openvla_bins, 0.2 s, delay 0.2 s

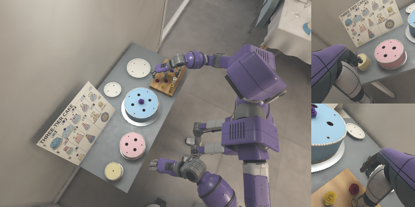R 27 -192 1293, -9 43 90, -99 -14 -3, 60, tips 15 9 125, 24 84 126, 6 84 125, -10 40 66. L 39 308 879, -8 43 90, 98 22 -1, 96, tips 15 12 123, 21 -106 124, 4 -106 125, -13 -107 122. Base. Camera 1901, 8 -43 -90

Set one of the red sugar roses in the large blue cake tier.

128 129 130 128 128 128 161 128 128 128 128 128 128 128 128 128 128 128 128 128 128 128 128 128 128 255 128 128 128 128 128 128 128 128 128 128 128 128 128 128 128
